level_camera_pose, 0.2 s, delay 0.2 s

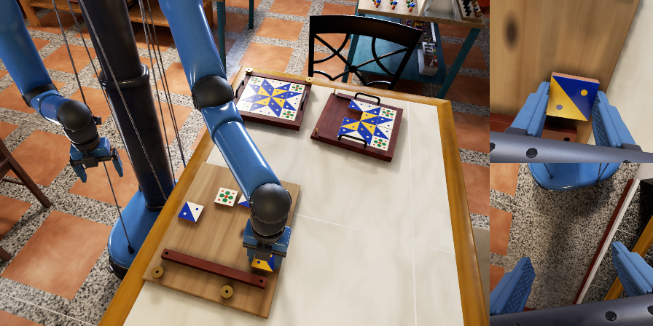R -418 771 649, 0 100 0, 98 0 21, 94. L 51 747 370, 0 100 0, 97 0 -26, 51. Base. Camera 1793, 0 74 67, 100 -1 0
R396693412500600500598500521094 L513687343500600500597500474051 B500500500

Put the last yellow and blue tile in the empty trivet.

L515679348500600500596500473045
